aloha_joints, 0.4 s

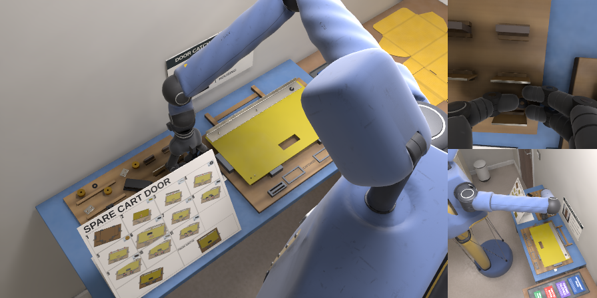R joints 86 40 -123 101 -56 -10 -106, 685 -261 -2, -1 0 -100, -24 -97 1, 6, tips 0 -17 158, 15 9 159, -15 15 160. Torso joints 911. Base. Camera 17 407 1402, 36 -46 -81, -79 -62 1
[1.500, 0.689, -2.145, 1.766, -0.977, -0.168, -1.856, 0.04, 0.000, -0.017, 0.158, 0.015, 0.009, 0.159, -0.015, 0.015, 0.160, 0.911, 0.000, 0.000, 0.000]

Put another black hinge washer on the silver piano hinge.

[1.528, 0.702, -2.134, 1.795, -1.005, -0.159, -1.841, 0.00, 0.000, -0.014, 0.157, 0.015, 0.009, 0.159, -0.015, 0.012, 0.159, 0.911, 0.000, 0.000, 0.000]
